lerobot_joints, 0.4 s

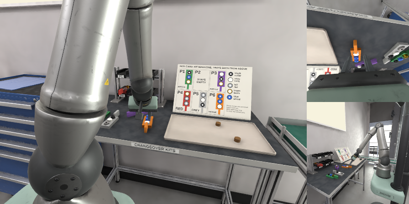R joints 58 13 54 141 -36 0 16, 468 -10 79, 54 13 -83, -23 97 0, 34. Torso joints 482. Base. Camera -149 -199 385, 91 22 -35, 24 -97 1
{"j1.pos": 57.6, "j2.pos": 13.5, "j3.pos": 54.2, "j4.pos": 140.6, "j5.pos": -36.5, "j6.pos": -0.4, "j7.pos": 16.1, "grip.pos": 31, "t1.pos": 482.1, "forward.pos": 0.0, "left.pos": 0.0, "turn_left.pos": 0.0}

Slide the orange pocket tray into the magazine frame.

{"j1.pos": 32.7, "j2.pos": 12.5, "j3.pos": 27.6, "j4.pos": 142.3, "j5.pos": -28.5, "j6.pos": -8.1, "j7.pos": 12.5, "grip.pos": 31, "t1.pos": 482.2, "forward.pos": 0.0, "left.pos": 0.1, "turn_left.pos": 0.0}
